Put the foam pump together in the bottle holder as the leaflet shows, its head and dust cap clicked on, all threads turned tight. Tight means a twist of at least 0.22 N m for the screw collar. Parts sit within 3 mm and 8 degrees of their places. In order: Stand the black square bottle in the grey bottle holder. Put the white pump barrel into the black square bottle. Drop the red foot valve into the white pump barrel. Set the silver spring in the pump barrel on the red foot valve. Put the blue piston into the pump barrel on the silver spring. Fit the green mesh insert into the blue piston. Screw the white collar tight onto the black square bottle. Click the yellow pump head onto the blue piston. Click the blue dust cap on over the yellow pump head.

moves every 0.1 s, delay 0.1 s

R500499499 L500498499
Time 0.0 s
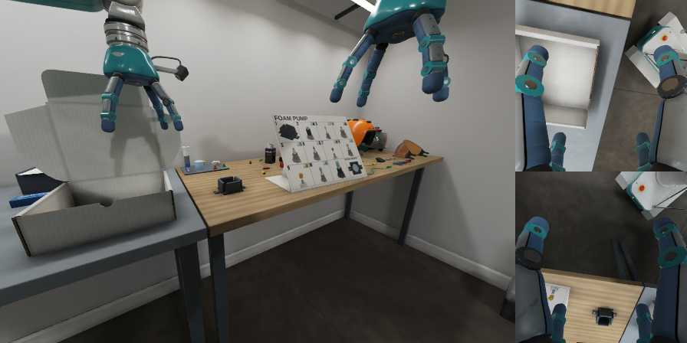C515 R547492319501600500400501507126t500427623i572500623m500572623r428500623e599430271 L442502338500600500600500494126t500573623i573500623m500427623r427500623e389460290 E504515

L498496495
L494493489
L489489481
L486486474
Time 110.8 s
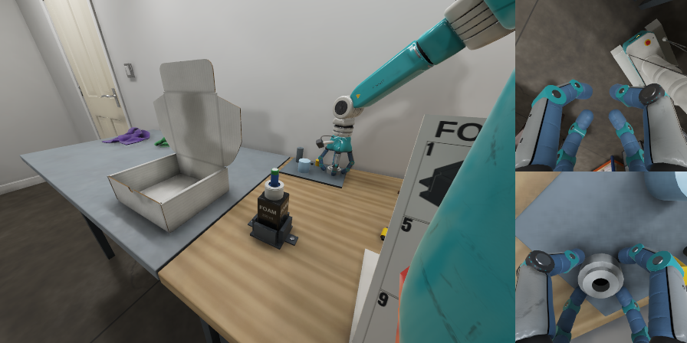C526 R570571392500600500538500593049t500469623i532500623m500532623r469500623e592472340 L402511252500600500557500582030t500521623i521500623m500478623r479500623e381455183 E454526

Rt500505500i496500500m500495500r506500500
R500500500t500505500i496500500m500495500r506500500
Rt500499500i495500500m500501500r506500499
Rt500499500i501500500m500501500r507500499
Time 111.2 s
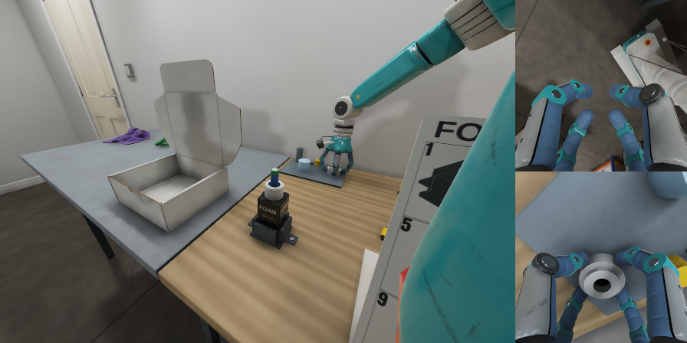C526 R570571392501600500538500593042t500473624i529500623m500529624r472500624e592472340 L402511252500600500557500582030t500521623i521500623m500478623r479500623e381455183 E454526

Rt500504499i497500499m500495499r505500499
Rt500510497i489500496m500487496r513500495
Rt500515495i481500493m500480493r520500492
Rt500516494i479500492m500478491r522500490
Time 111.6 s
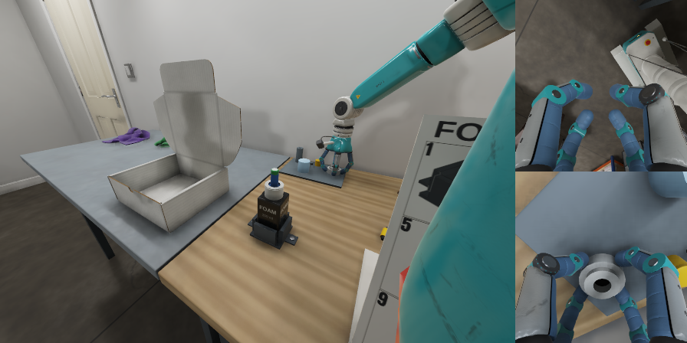C526 R570571392500600500538500593040t500474623i528500623m500528623r474500623e592472340 L402511252500600500557500582030t500521623i521500623m500478623r479500623e381455183 E454526

R500498500t500515494
R500490500
R500480499500499500500r521500491
R497469495500495500500
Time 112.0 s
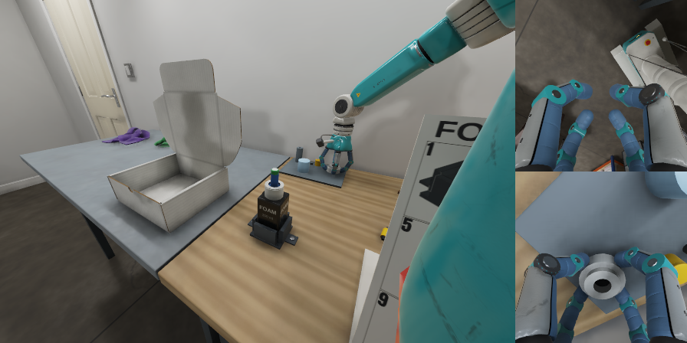C526 R570568392500600500538500593039t500474623i527500623m500527623r474500623e593472340 L402511252500600500557500582030t500521623i521500623m500478623r479500623e381455183 E454526

R491463489501489500500
R483464480501483500500
R475467471500478500500
R471472465500475500500
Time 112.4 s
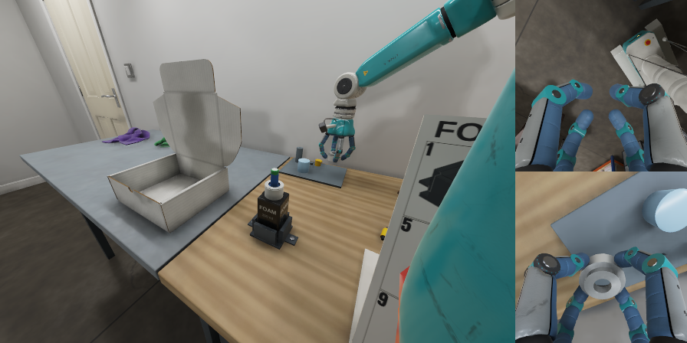C526 R564554386500600501519499598039t500474623i527500623m500527623r474500623e597463336 L402511252500600500557500582030t500521623i521500623m500478623r479500623e381455183 E454526

R469476463500473500500
R468479463500471500500
R467480463500470500500
R467479462500469500500
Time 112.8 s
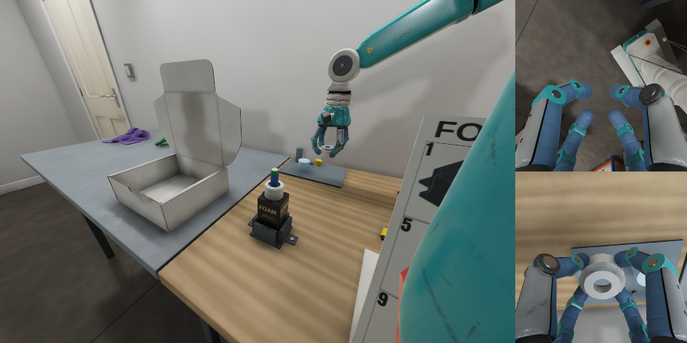C526 R550544371500600501477499597039t500474623i527500623m500527623r474500623e601457332 L402511252500600500557500582030t500521623i521500623m500478623r479500623e381455183 E454526

R468479462500468500500
R468479462500468500500
R467480462500468500500
R467480463500469500500
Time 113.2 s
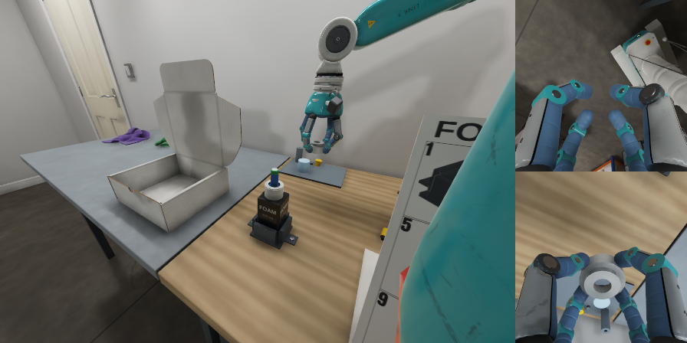C526 R535536354500600501435499576039t500474623i527500623m500527623r474500623e600455332 L402511252500600500557500582030t500521623i521500623m500478623r479500623e381455183 E454526

R467480463499470500500
R467479462499471500500e477503515
R467480462500472500500e473501516
R468484462500475500500
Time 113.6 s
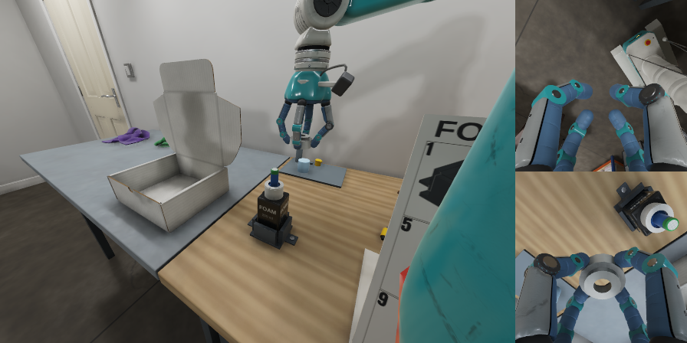C526 R519526336500600500406499535039t500474623i527500623m500527623r474500623e590456339 L402510252500600500557500582030t500521623i521500623m500478623r479500623e381454183 E454526

R469491464500478500500
R476505472500483500500
R485518482500488500500
R493521491499494501500
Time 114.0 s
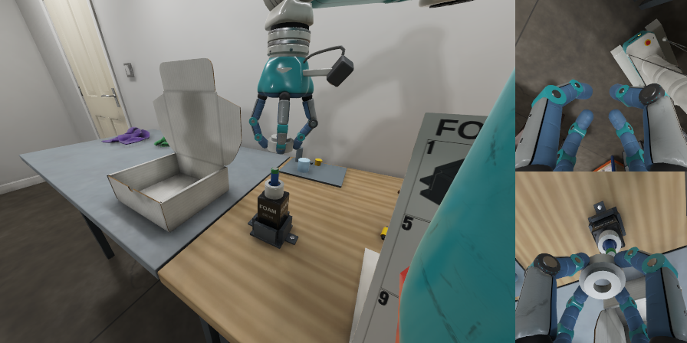C526 R509526325500600501401500510039t500474623i527500623m500527623r474500623e579459344 L402510252500600500557500582030t500521623i521500623m500478623r479500623e381454183 E454526

R498517497
R501510500500500500500
hold
hold
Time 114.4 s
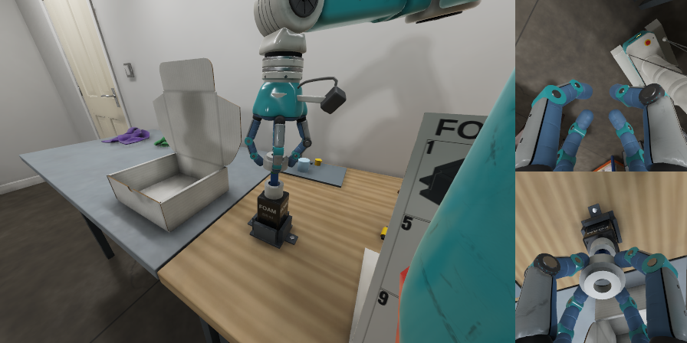C526 R508533324500600500400500507039t500474623i527500623m500527623r474500623e575464346 L402510252500600500557500582030t500521623i521500623m500478623r479500623e381454183 E454526

hold
R500505498
R500511497499500500500
R501509498t500515493r520501492
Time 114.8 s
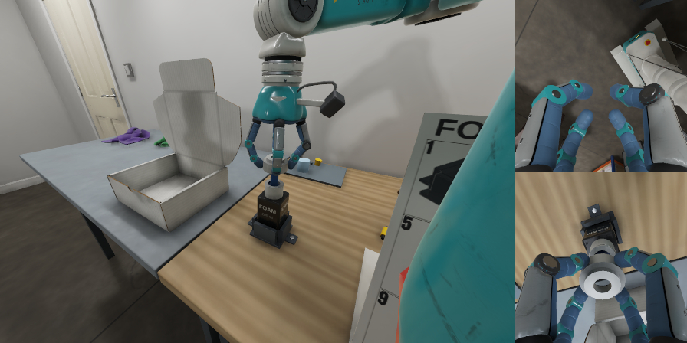C526 R508535323500600499400500507039t500474623i527500623m500527623r474500623e574465347 L402510252500600500557500582030t500521623i521500623m500478623r479500623e381454183 E454526

hold
hold
hold
R500499500
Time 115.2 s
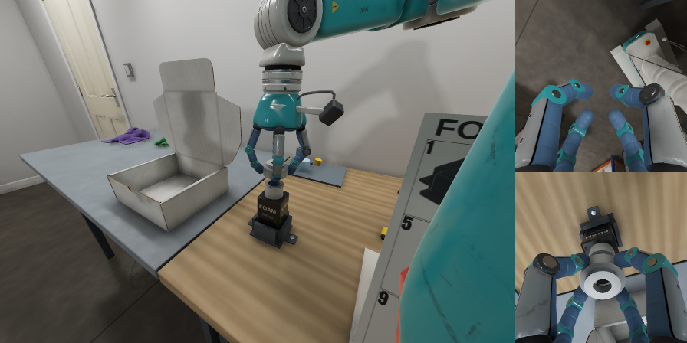C526 R508536323500600499400500507039t500475623i527500623m500527623r474500623e574466347 L402510252500600500557500582030t500521623i521500623m500478623r479500623e381454183 E454526

R500500500
R500501500
R501503499
R501504499
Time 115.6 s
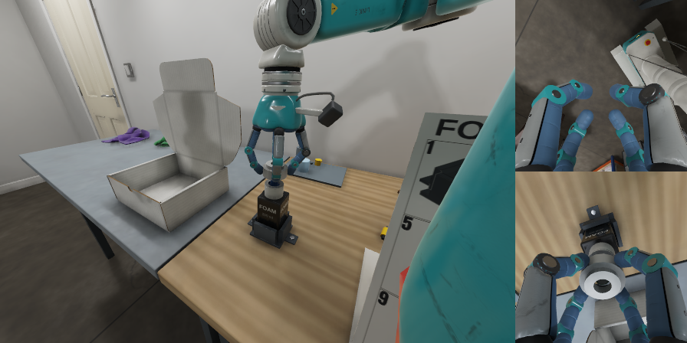C526 R508537323500600499400500507039t500475623i527500623m500527623r474500623e574466347 L402510252500600500557500582030t500521623i521500623m500478623r479500623e381454183 E454526

R500505500
R500505500
R501504499
R501502499501500501500
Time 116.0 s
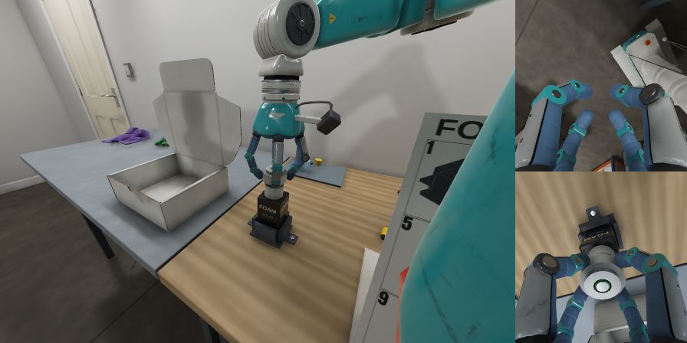C526 R508540323500600499400500507039t500475623i527500623m500527623r474500623e574468347 L402510252500600500557500582030t500521623i521500623m500478623r479500623e381454183 E454526

hold
hold
hold
R500500500
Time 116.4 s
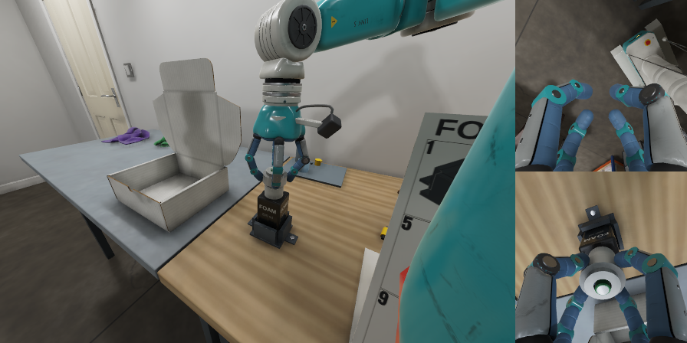C526 R508540323499600500400499507039t500475623i527500623m500527623r474500623e574468347 L402510252500600500557500582030t500521623i521500623m500478623r479500623e381454183 E454526

R501502500
R501502500
R500501499
R500501499
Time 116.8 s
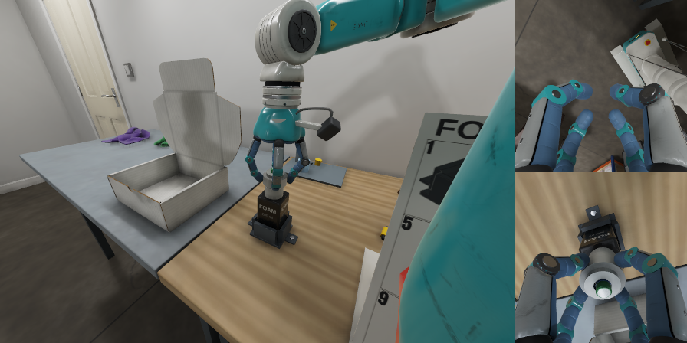C526 R508541323499600500400499507039t500475623i527500623m500527623r474500623e574468347 L402510252500600500557500582030t500521623i521500623m500478623r479500623e381454183 E454526

hold
hold
R501500499
R501501499
R500502499499500499500i480501492m499478491r520501492
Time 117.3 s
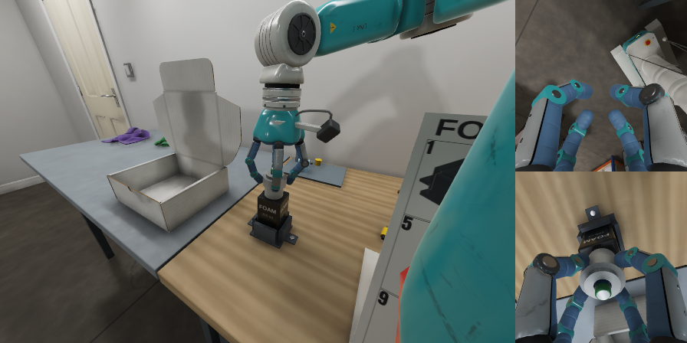C526 R508542323499600500400499507039t500475623i527500623m500527623r474500623e574469347 L402510252500600500557500582030t500521623i521500623m500478623r479500623e381454183 E454526

R500502500i480501492m499478491r520501492
R500502500500500500500t500515494i480501492m499478491r520501492
R501501499i480501492m499478490r520501492
R501500499i480501492m499478490r520501492
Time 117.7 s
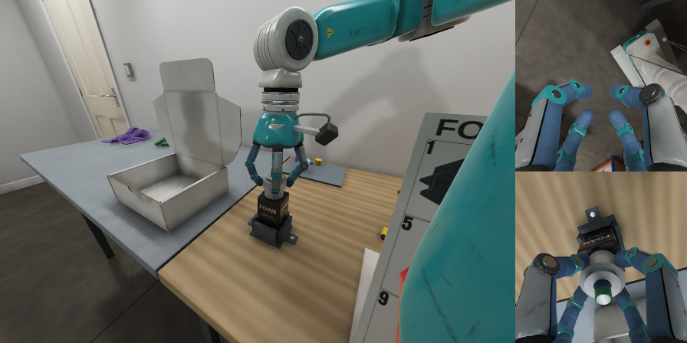C526 R508543323500600499400500507039t500475623i527500623m500527623r474500623e573470347 L402510252500600500557500582030t500521623i521500623m500478623r479500623e381454183 E454526

Ri480501492m499478491r520501492
Ri480501492m499479491r520501492
Ri480501492m499479491r520501492
R500498499500504500500i480501492m499479491r520501492
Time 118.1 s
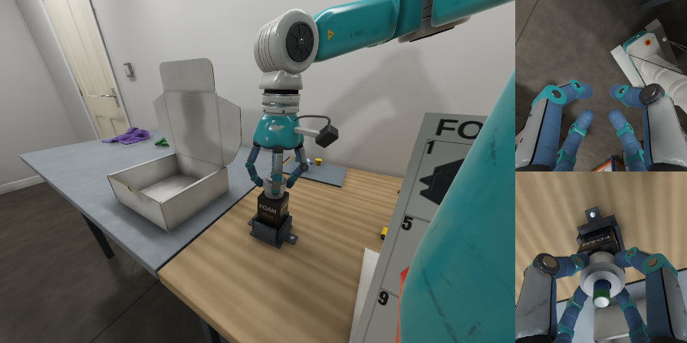C526 R508544323500600499400500507039t500475623i527500623m500527623r474500623e573470347 L402510252500600500557500582030t500521623i521500623m500478623r479500623e381454183 E454526

R501499499500523500500i480501492m499479491r520501492
R501501499500544500500i480501492m499479491r520501492
R501501499500554500500i480501492m499479491r520501492
R501500499499555500500i480501492m499479491r520502492e501501500
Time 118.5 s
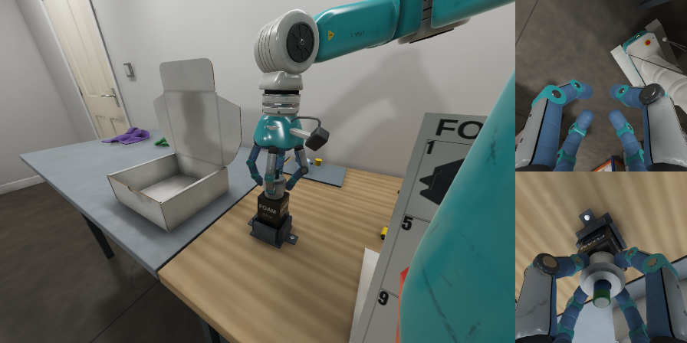C526 R508544323500600499408500539039t500475623i527500623m500527623r474500623e573471348 L402510252500600500557500582030t500521623i521500623m500478623r479500623e381454183 E454526

R501500499499555500500i480502492m499479491r520502492
R500500499500556500500i480502492m499479491r520502492
R500500499500556500500i480502492m499479491r520502492
R501500500500556500500i480502492m499479491r520502492
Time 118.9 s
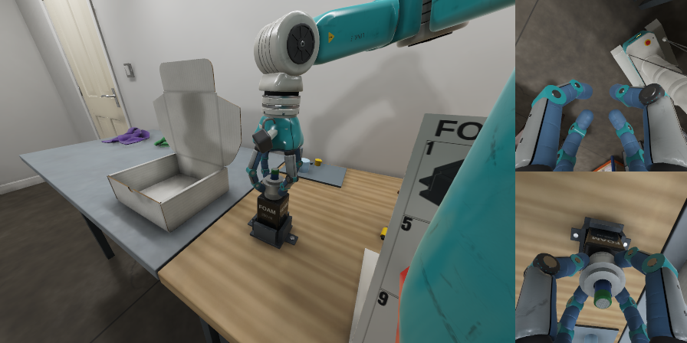C526 R508544323499600500466500594039t500475623i527500623m500527623r474500623e573472348 L402510252500600500557500582030t500521623i521500623m500478623r479500623e381454183 E454526

R501500500499556500500i480502492m499479491r520502492e498501499
R500500500499556500500i480502492m499479491r519502492
R500500500500556500500i480502492m499479491r519502492
R500500500500556500500i480502492m499479491r520502492
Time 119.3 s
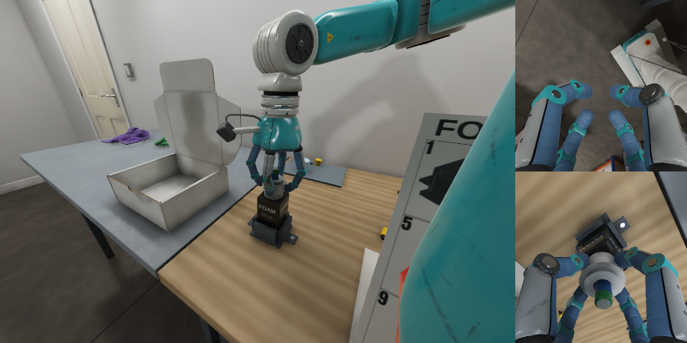C526 R507544323500600500556500583039t500475623i527500623m500527623r474500623e573473348 L402510252500600500557500582030t500521623i521500623m500478623r479500623e381454183 E454526

R500500500500556500500i480502492m499479491r520502492
R500500500500556500500i480502492m499479491r520502492
R500500501500556500500i480502492m499479491r520502492e501501501
R501500501499556500500i480502492m499478491r520502492
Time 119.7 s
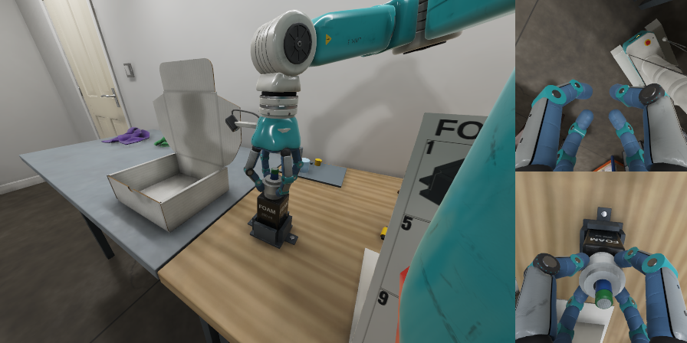C526 R507544323500600501597499525039t500475623i527500623m500527623r474500623e573475348 L402510252500600500557500582030t500521623i521500623m500478623r479500623e381454183 E454526

R501500501500556500500i480502492m499479491r520502492
R501500501500556500500i480502492m499479491r520502492
R501500501500556500500i480502492m499478491r520502492
R501500501499556500500i480502492m499478491r520502492e502500500
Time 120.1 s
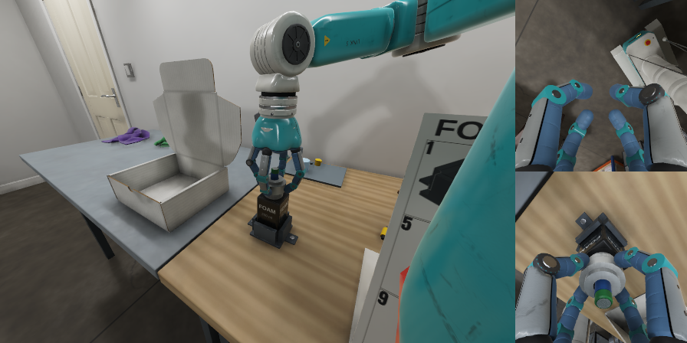C526 R507545323501600501584500445039t500475623i527500623m500527623r474500623e573476348 L402510252500600500557500582030t500521623i521500623m500478623r479500623e381454183 E454526

R501500500499556500500i480502492m499478491r520502492
R501500500500556500500i480502492m499478491r520502492
R501500500500555500500i480502492m499478491r520502492
R502500500499556500500i480502492m499478491r520502492
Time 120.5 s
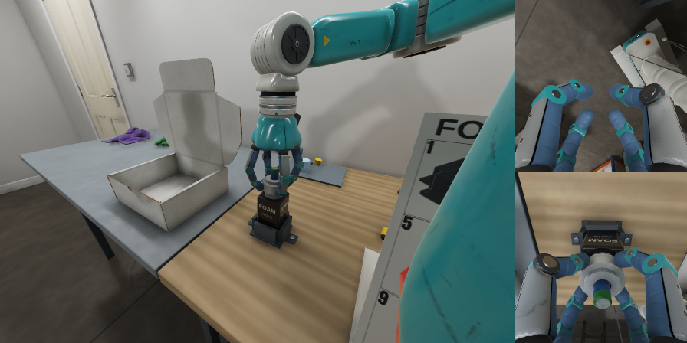C526 R507545323501600500505500400039t500475623i527500623m500527623r474500623e574477348 L402510252500600500557500582030t500521623i521500623m500478623r479500623e381454183 E454526

R502500500499556500500i480502492m499478490r520502492
R502500500500552500500i480502492m499478490r520502492
R501500500500533500500i480502492m499478490r520502492
Ri480502492m499478491r520502492
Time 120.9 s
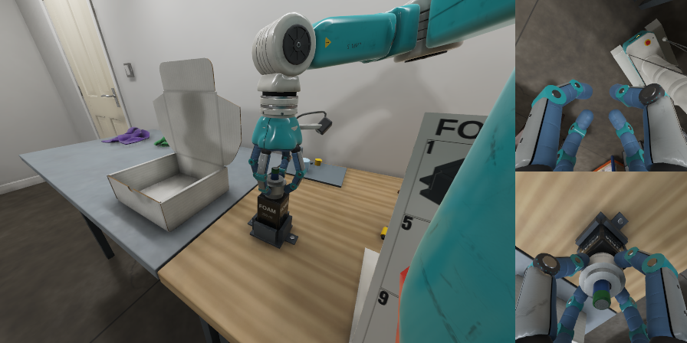C526 R507545323500600499439500420039t500475623i527500623m500527623r474500623e575478347 L402510252500600500557500582030t500521623i521500623m500478623r479500623e381454183 E454526

R501500500500502500500i480502492m499478491r520502492
Ri480502492m499478490r520502492
Ri480502492m499478490r520502492
Rt500511496i485502495m499483494r515502495
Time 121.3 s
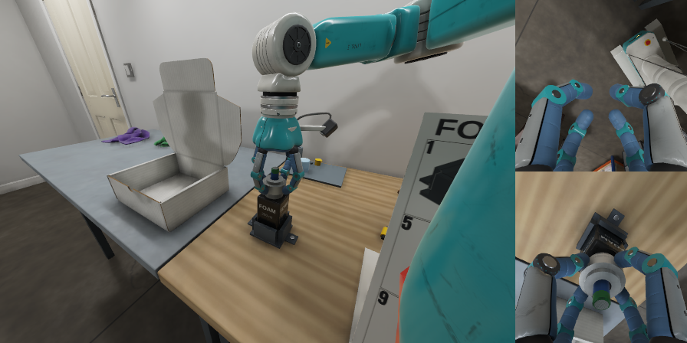C526 R507545323500600499431500428039t500475623i527500623m500527623r474500623e575479347 L402510252500600500557500582030t500521623i521500623m500478623r479500623e381454183 E454526

Rt500504499i495501499m500494499r505501499
R501499500500499500500t500499500i501500500m500501500r499500500
R501499500500498500500t500498500i502500500m500502500r498500500
R501500500500494500500t500497500i503500500m500503500r497500500
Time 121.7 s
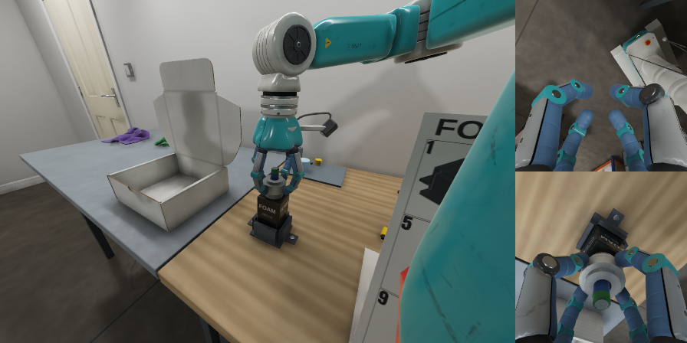C526 R507545323500600499431500427043t500473623i529500623m500529623r473500624e575478347 L402510252500600500557500582030t500521623i521500623m500478623r479500623e381454183 E454526

R501500500500476500500t500496500i504500500m500504500r496500500e498497500
R500499499501456500500t500493500i506500500m500506500r493500500
R499498499501446500500i504500500
R500498499500443500500m500502500
